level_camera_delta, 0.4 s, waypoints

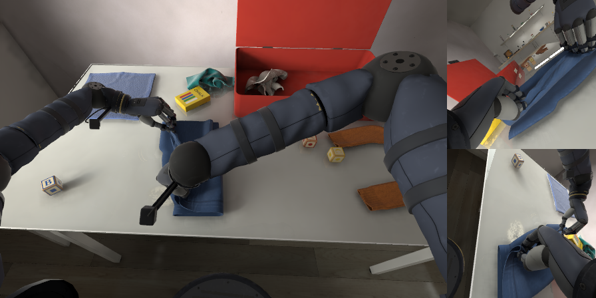R -103 501 242, 21 98 -1, -79 17 58, 0, tips 13 46 121, 16 60 125, 3 59 125, -12 56 122, -27 57 109. L -172 498 469, 49 87 -1, -87 49 1, 0, tips 17 -47 122, 22 -59 127, 4 -53 123, -12 -50 122, -28 -52 109. Base. Head 6 52. Camera 531, 0 79 61, 100 0 0

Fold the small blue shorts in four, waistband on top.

R504501498500500500500t507531481i503478491m502490496r501494497l500500500 L509501502501499499500t503469480i497527487m501508496r500499500l500500500 E500499
